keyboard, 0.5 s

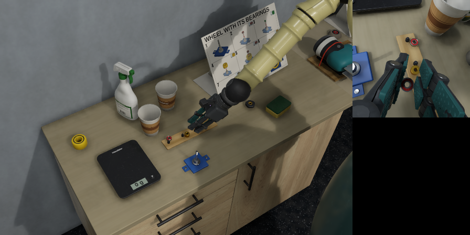R 69 1157 996, -61 79 0, 0 0 100, 21. Base. Camera 1252, 0 75 67, 100 0 0

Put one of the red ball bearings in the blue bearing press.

> a22 r25 s78 e15 x6
